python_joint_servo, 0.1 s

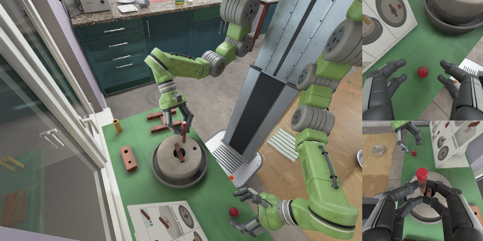R joints 2 -21 83 56 90 -131 74, 506 -43 190, 13 66 -74, 98 -21 -1, 8, tips 18 -12 145, 18 12 146, -18 5 143, -18 -5 143. L joints 28 -21 75 45 76 -119 47, 513 259 59, 28 -51 -81, -87 -49 0, 70, tips 18 43 147, 18 -43 147, -18 -43 147, -18 42 147. Torso joints 689. Base. Camera 749 223 672, -43 -48 -76, -76 65 1
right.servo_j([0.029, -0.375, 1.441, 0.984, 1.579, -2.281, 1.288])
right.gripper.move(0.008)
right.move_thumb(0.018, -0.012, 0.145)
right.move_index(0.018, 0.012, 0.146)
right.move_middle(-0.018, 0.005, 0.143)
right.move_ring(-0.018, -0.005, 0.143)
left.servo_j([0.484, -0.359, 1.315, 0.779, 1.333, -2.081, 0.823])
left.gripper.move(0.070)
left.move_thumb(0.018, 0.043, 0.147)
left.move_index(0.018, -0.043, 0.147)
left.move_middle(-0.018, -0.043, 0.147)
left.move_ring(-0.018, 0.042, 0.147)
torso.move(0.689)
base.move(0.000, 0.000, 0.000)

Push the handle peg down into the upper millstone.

right.servo_j([-0.023, -0.399, 1.418, 0.975, 1.620, -2.310, 1.214])
right.gripper.move(0.000)
right.move_thumb(0.018, 0.015, 0.130)
right.move_index(0.018, -0.027, 0.120)
right.move_middle(-0.018, -0.026, 0.121)
right.move_ring(-0.018, 0.027, 0.121)
left.move_ring(-0.018, 0.043, 0.147)
